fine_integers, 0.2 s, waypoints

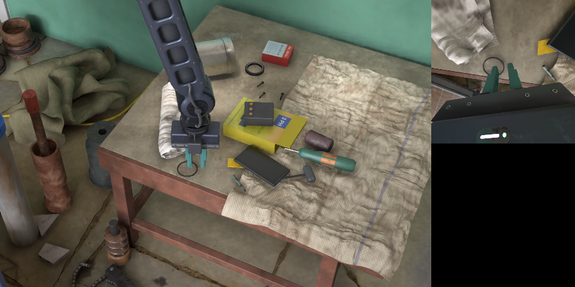R 821 -189 29, 0 0 -100, 74 -67 0, 21. Camera 172 -1022 1246, 44 51 -74, 76 -65 0
82096,-18892,2857,-28722,-12688,25,2073

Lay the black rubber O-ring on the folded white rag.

82071,-18955,1626,-28721,-12689,27,1573
